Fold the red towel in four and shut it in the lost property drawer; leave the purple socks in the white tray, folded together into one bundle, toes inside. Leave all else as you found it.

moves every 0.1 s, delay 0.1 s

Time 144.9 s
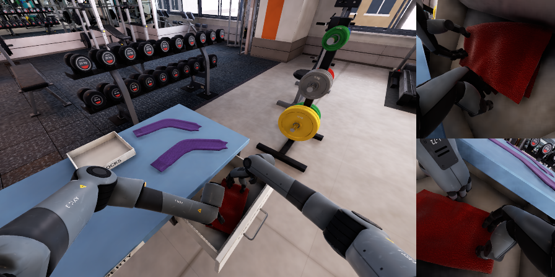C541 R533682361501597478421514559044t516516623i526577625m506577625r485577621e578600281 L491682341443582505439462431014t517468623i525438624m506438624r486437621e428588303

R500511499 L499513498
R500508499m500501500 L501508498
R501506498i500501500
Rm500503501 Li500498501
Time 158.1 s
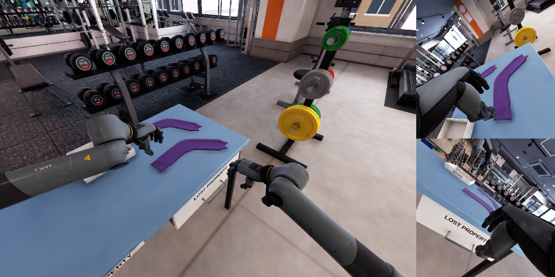C541 R532633344480596521436471571044t517517624i526577625m506577625r485577621e602608241 L447607360504599516474517405044t517484623i526423625m506423624r485423621e375563264

R537469509496510497500
R536469509496509497500
R536469508496509496500
R537469508496509496500
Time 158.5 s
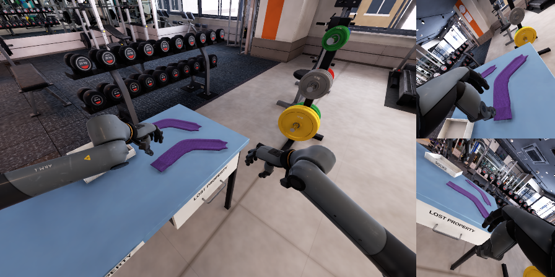C541 R548619347488598517446479582044t517517624i526577625m506577625r485577621e608601244 L447607360504599516474517405044t517484623i526423625m506423624r485423621e375563264

R531473507497508497500
R517485504
hold
hold
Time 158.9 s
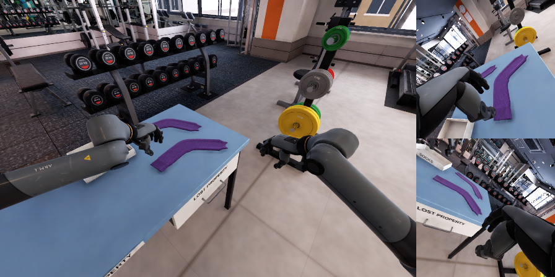C541 R556612349492598515452482586044t517517624i526577625m506577625r485577621e611597245 L447607360504599516474517405044t517484623i526423625m506423624r485423621e375563264

hold
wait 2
B504500496
B513500488
B523500477
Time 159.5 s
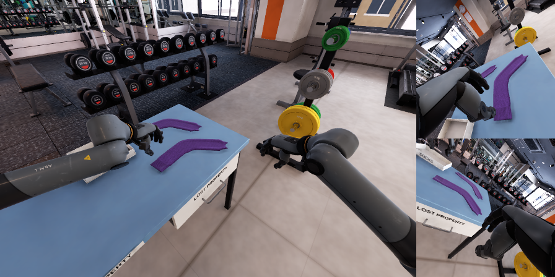C541 R556612349492598516452482586044t517517624i526577625m506577625r485577621e611597246 L447607361504599516474517405044t517484623i526423625m506423624r485423621e376563264

R502502503499501500500 L502502504 B534499467
B543498459
B551498453
B557497449
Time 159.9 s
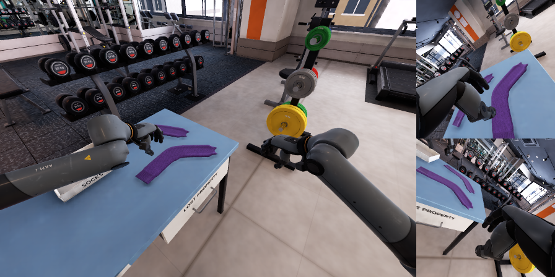C541 R557612349492599515452483586044t517517624i526577625m506577625r485577621e612597246 L447607361504599517474517405044t517484623i526423625m506423624r485423621e377564269

B562497444
R501501501 B566496440
L502501501 B567496440
B567496440
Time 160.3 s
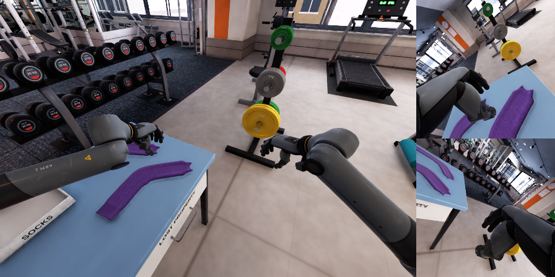C541 R557612349492599515452483586044t517517624i526577625m506577625r485577621e611597245 L447607361504599516474517405044t517484623i526423625m506423624r485423621e376564264

B565496442
B561497446
B556497451
B549498457
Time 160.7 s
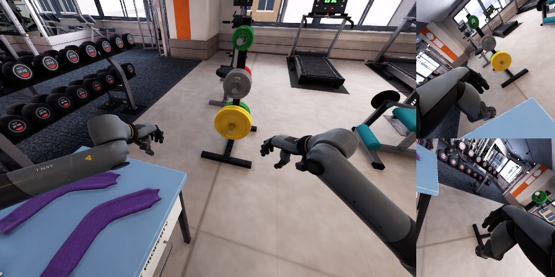C541 R557612349492599515452483586044t517517624i526577625m506577625r485577621e611597245 L447608360504599516474517405044t517484623i526423625m506423624r485423621e377564269

B541498463
B531499472
L499498497 B521499481
B511499491
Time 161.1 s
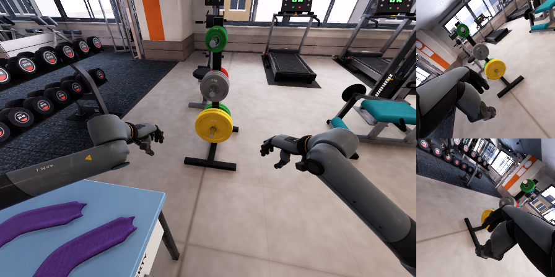C541 R557612349492599515452483586044t517517624i526577625m506577625r485577621e610597244 L447608360504599516474516405044t517484623i526423625m506423624r485423621e376564265

R498498498 L498498497 B503499500
B500499509
B499499519
B500499528
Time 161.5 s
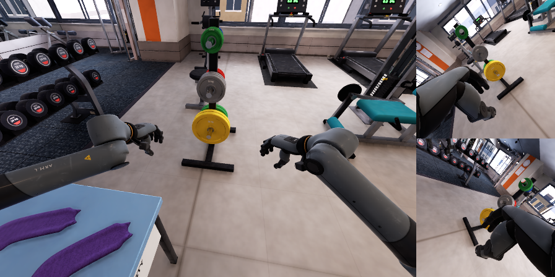C541 R556612349492598515452483586044t517517624i526577625m506577625r485577621e610597247 L447607360504599516474517405044t517484623i526423625m506423624r485423621e375564263

R499500501500499500500 L499501500 B500499537
L498500500 B500499545
B500499553
R498500499 B500499559
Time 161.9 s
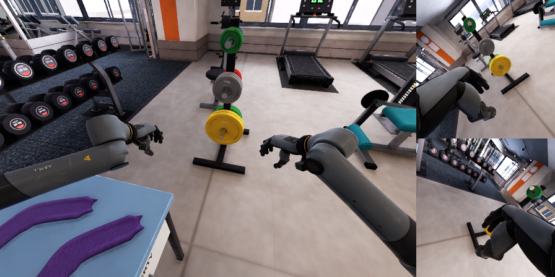C541 R556612349492598515452483586044t517517624i526577625m506577625r485577621e610597248 L447607360504599516474517405044t517484623i526423625m506423624r485423621e374563261

L499500499 B500499565
B500499571
R500499500 B501499576
B501499579
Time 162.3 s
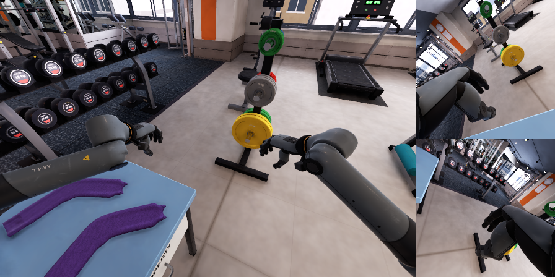C541 R556612349492598515452483586044t517517624i526577625m506577625r485577621e609597249 L446607360504599516474517405044t517484623i526423625m506423624r485423621e374563260

B500499581
R499500500 B500499583
B501499582
B501499581
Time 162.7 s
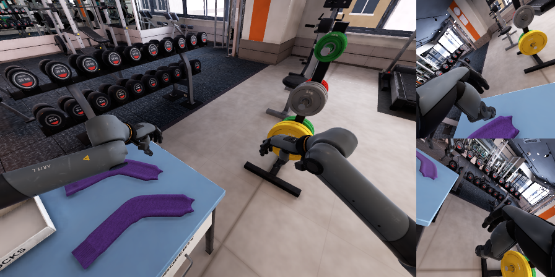C541 R556612349492598515452483586044t517517624i526577625m506577625r485577621e609597249 L446607360504599516474517405044t517484623i526423625m506423624r485423621e374563260

B501499579
B501499576
R501500499 B501499571
B501499566
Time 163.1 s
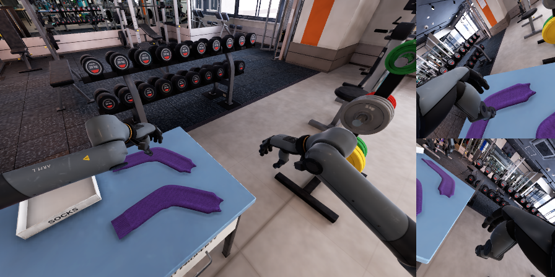C541 R556612349492599515452483586044t517517624i526577625m506577625r485577621e609597249 L446608360504599516474517405044t517484623i526423625m506423624r485423621e374563260

B501499560
B501499554
B501499545
L501500500 B501499537
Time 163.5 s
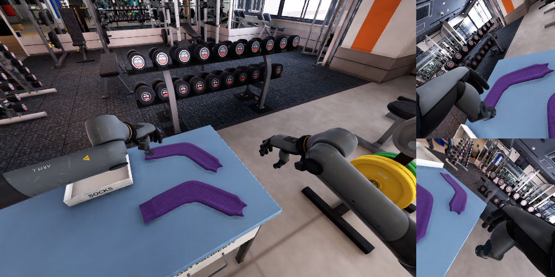C541 R556612349492599515452483586044t517517624i526577625m506577625r485577621e610597247 L447608360504599516474517405044t517484623i526423625m506423624r485423621e375563261

B500499528
R502500499 B500499520
L501499500 B501499509
hold
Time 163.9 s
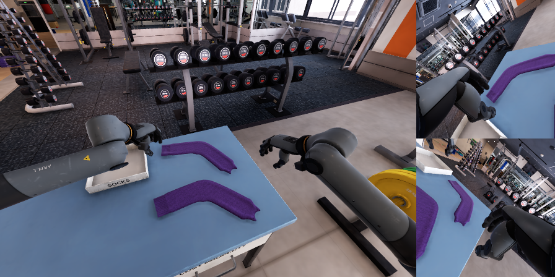C541 R556612349492599515452483586044t517517624i526577625m506577625r485577621e611597246 L447608360504599516474517405044t517484623i526423625m506423624r485423621e376563264

L502500501
hold
R500499500
hold
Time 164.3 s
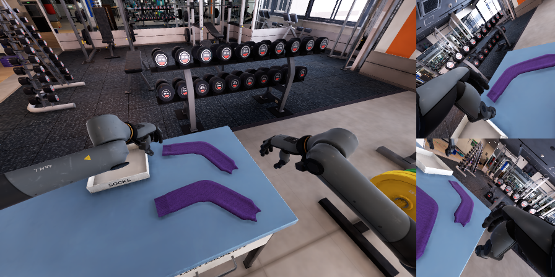C541 R556612349492598515452483586044t517517624i526577625m506577625r485577621e610597245 L447607360504599516474517405044t517484623i526423625m506423624r485423621e375564264

hold
L500500500
hold
hold
R492504506499507501500 L501505508499497500500 B500500500
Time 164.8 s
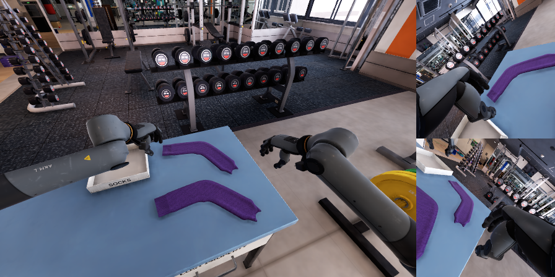C541 R556612349492598515452483586044t517517624i526577625m506577625r485577621e610597245 L447607360504599516474517405044t517484623i526423625m506423624r485423621e375563264

R483508512498515502500 L502510517498495499500
R479511515497518502500 L502513521497494499500
R479510515497518502500 L502514521497494499500
R480510514498517502500 L502513520498494499500
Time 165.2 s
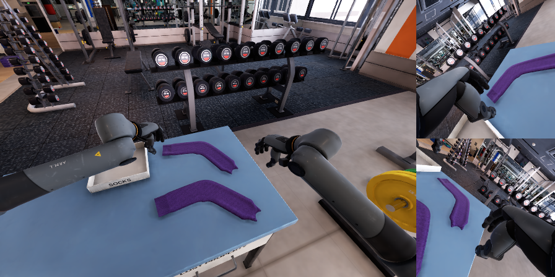C541 R550616354492599513471485595044t517517624i526577625m506577625r485577621e603603253 L448612367504599513481514403044t517484623i526423625m506423624r485423621e380571271

R480509514498517502500 L503511519498494499500
R480509514498518502500 L503511519498494499500
R480510514498518502500 L502512519497494499500
R479511514498517502500 L502513520497494499500
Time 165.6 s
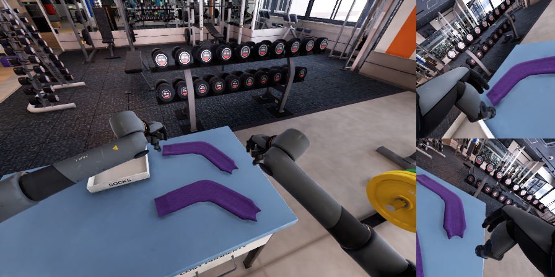C541 R541620360492599512498488599044t517517624i526577625m506577625r485577621e591607261 L449617376504599510490510401044t517484623i526423625m506423624r485423621e386577278

R479510514498517502500 L503512519498494499500
R480509514498517502500 L503512519498494499500
R480509514498517503500 L502512519498494499500
R480510515497518503500 L502512520498493499500
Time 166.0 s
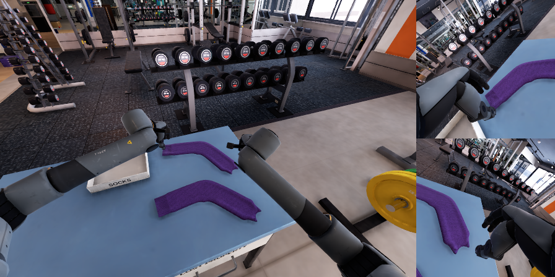C541 R532624366492599511524492597044t517517624i526577625m506577625r485577621e578609269 L450623384505600506499506400044t517484623i526423625m506423624r485423621e393582285

R480510515497518502500 L502512520498493499500
R480510514498517502500 L503512519498494499500
R480510514498517502500 L503512519498494499500
R480510514498517502500e474487521 L503512519498494499500
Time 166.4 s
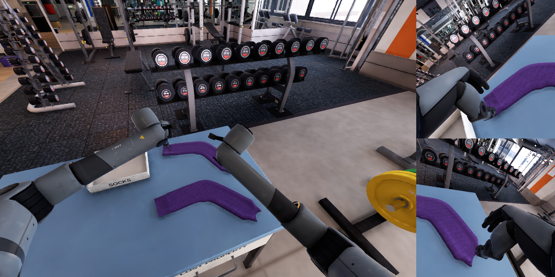C541 R523629373491599509549497587044t517517624i526577625m506577625r485577621e564608277 L451628393506600503509503400044t517484623i526423625m506423624r485423621e401584291

R481509513498516502500e480483521 L502512518498495499500
R489505508499510501500e488488513 L501507511498497500500
hold
L501499499
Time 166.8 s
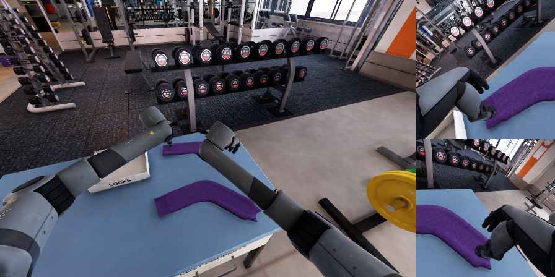C541 R517632377491599508565500576044t517517624i526577625m506577625r485577621e559603282 L451632399507600500515499401044t517484623i526423625m506423624r485423621e407585295

R501499499500500500500 L501499499501500500500
R500500500
hold
hold
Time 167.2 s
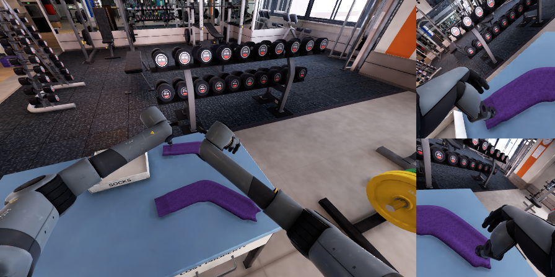C541 R517632377491599508565500576044t517517624i526577625m506577625r485577621e558603283 L451632399507600501515500401044t517484623i526423625m506423624r485423621e407585295

hold
L500499499
R500499499 L499499499
L499499500
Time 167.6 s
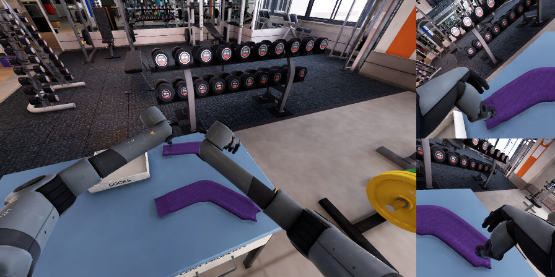C541 R517632377491599508565500576044t517517624i526577625m506577625r485577621e558603283 L451632399507600501515500401044t517484623i526423625m506423624r485423621e406585295

hold
hold
hold
R500513500e507499501 L498513500
R501526500e513496503 L495526501500499500500
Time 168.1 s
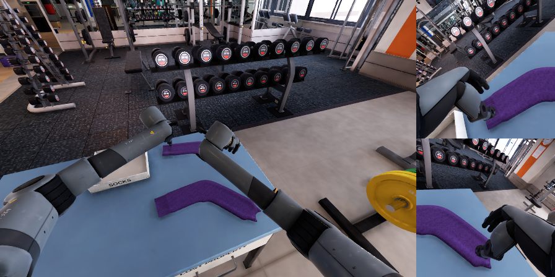C541 R517632377491599508565500576044t517517624i526577625m506577625r485577621e560603283 L451632399507600501515500401044t517484623i526423625m506423624r485423621e407586295

R502531501e512496502 L494531501
R502528501e506499499 L495528501
R501521500 L497521500
R500513499 L499513500
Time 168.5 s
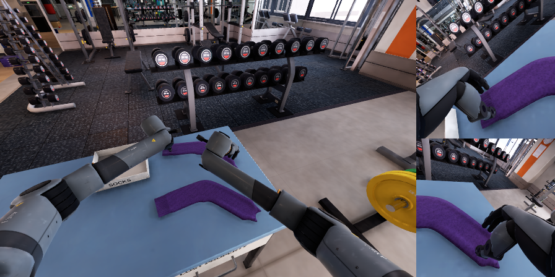C541 R518645377491599508565500576044t517517624i526577625m506577625r485577621e562602283 L449645399507600501516500401044t517484623i526423625m506423624r485423621e409589293

L500506499
hold
hold
hold
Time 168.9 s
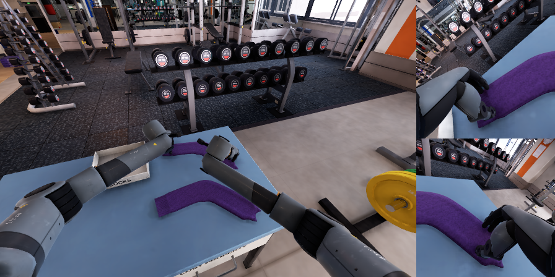C541 R518646377491599509565499576044t517517624i526577625m506577624r485577621e562603283 L449646399507600502516501401044t517484623i526423625m506423624r485423621e409590294

Rt500502500i500498500m500499501r500497500 Lt500497500i500502500m500502501r500503500
R499504500t500504500i500495500m500496501r500494500 L499503500t500494500i500505500m500504501r501506500
Rt500504500 Lm500504500
Rt500504500i500495500m500495500r501494500 L500504500t500495500i500505500m500505500r501506500
Rt500504500i500496500m500495500r501494500 Lt500496500i500505500m500505500r501506500
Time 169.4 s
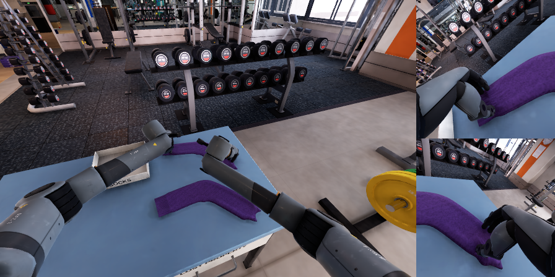C541 R517646378491599509565499576037t517520624i526573625m506574624r485572621e562602283 L449646400507600502516501401035t517479623i526428625m506427624r485428621e409590294

Rt500504500i500496500r501494500 L500504500i500505500r501506500
Rt500504500i500496500m500496501r501494500 Lt500496500i500505500m500504501r501506500
Rt500505500i500496500m500496501r501494500 Lt500496500i499505500m500504501r501506500
Rt500505500i500496500m500496501r501494500 Lt500496500i499505500m500504500r501506499
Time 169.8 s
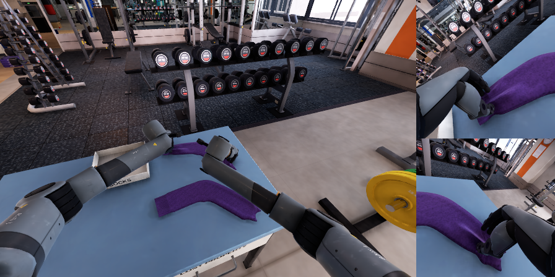C541 R517646378491599509565499576027t517524624i525567625m506568624r486565621e562602283 L449646400507600502516501401026t517475624i525434625m506432624r486436621e409590294

Rt500505500i500495500m500496501r501494500 Lt500496500i499506500m500505500r501506499
Rt500505500i500495500m500496501r501494500 Lt500495500i499506500m500504500r501506500
Rt500505500i500495500m500496501r501494500 L500505500t500495500i499506500m500504501
R500504500t500505500i500495500m500496501r501494499 Lt500495500i499506500m500504501r500505500
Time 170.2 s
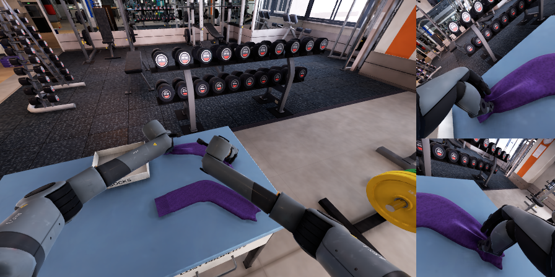C541 R517646378491599509565499576015t517530624i525562625m506562624r487557621e562602283 L449646400507600502516501401015t517471624i525441625m506438624r487443621e409590294

Rt500505500i500495500m500496501r501494499 Lt500494500i499507500m500504501r501506500
Rt500506500i500495500m500496501r501494500 L500504500t500494499i499507499m500505500r501506500
Rt500506500i500495500m500496501 Lt500494499i499508498m500505500r501506500
Rt500506500i499495500m500496501r500497500 Lt500494499m500505500
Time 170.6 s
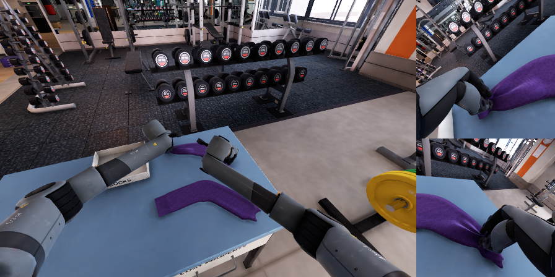C541 R517646378491599509564499576004t517535624i524556625m506555624r487550621e562602283 L449646400507600502516501401004t517466624i524448625m506444624r487450621e409590294

R500505500t500507499i499494499m500496500 Lt500499500m500504500
R500505500t500508499i499493499m500495500 L499505500m500505500
R500504500t500510497m500499499 Lm500505500
Rt502524491i499486495m500495498 Lt500493498i500502499m500501499
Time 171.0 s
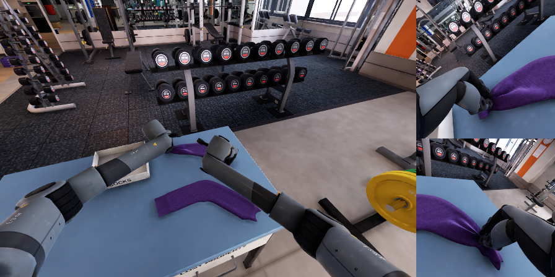C541 R517646378491599509565499576000t517536625i524554626m506552625r487548621e562602283 L449646400507600502516501401001t517467624i524450625m506449625r487453621e409590294

Rt505537482i498479490m500490495 Lt502478493i499510496m500503497
Rt506541479i498476489m500488495 Lt504466485i499517492m500507495
Ri498477489m500488494 L500504500t505462482i498521490m500510495
hold
R500505500
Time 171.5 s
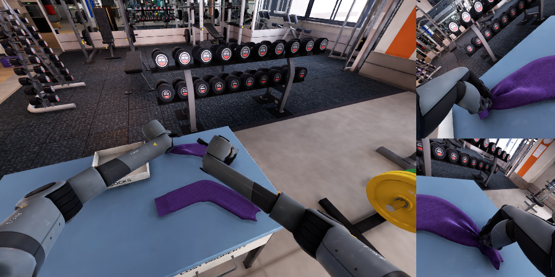C541 R517646378491599508565499576000t516537625i524551625m506553625r487548621e562602283 L449646400507600502516500401000t516464624i524450625m506449624r487453621e409590294

Rt506540479 Lt506463481i498522489m500511495
L499505500
hold
Li498523489
Lm500511494
Lt506462481
R500499498 L500500498
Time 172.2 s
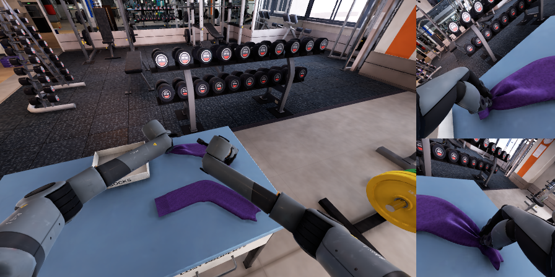C541 R517646378491599509565499576000t515538625i524551625m506552624r487548621e562603283 L449646400507600502516501401000t516464624i524450625m506450624r487453621e409590294

R500484492 L499484492m500511494
R500467488 L498467487
R500458484 L498457484t506462481
R501458482i499484491 L500457482
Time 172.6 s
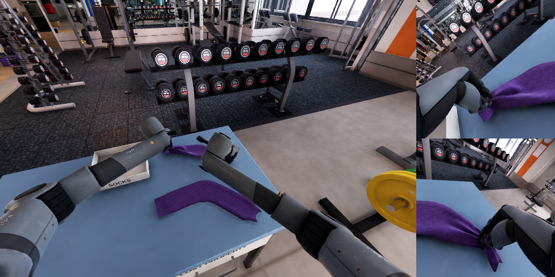C541 R517637373491599508565500576000t515541624i523546623m506554625r487548621e565603282 L448637395507600501516500401000t516464624i524450625m506450624r487453621e403587291

R503462482499500500500e509497501 L502461479
R506468482499499500500 L504467475499499500500e482488491
R508475480499496500500 L506473468499495500500
R510481478499492500500 L509478463499492500500
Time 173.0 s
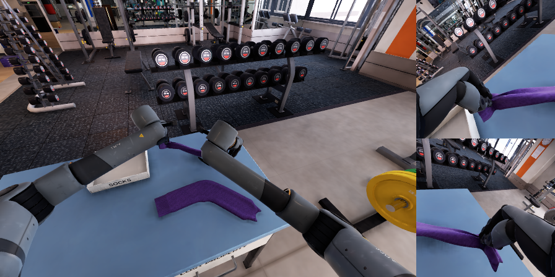C541 R519621365490599508564500577000t515541624i523546623m506554625r487548621e570602281 L450622385507600501518500402000t516464624i524450625m506450624r487453621e396583287

R512487479500491500500 L511487459499491500500
R514493480500491500500 L513493459499490500500
R515498480500490500500 L514497459499490500500
R514500481500490500500 L514499458499490500500e497505492
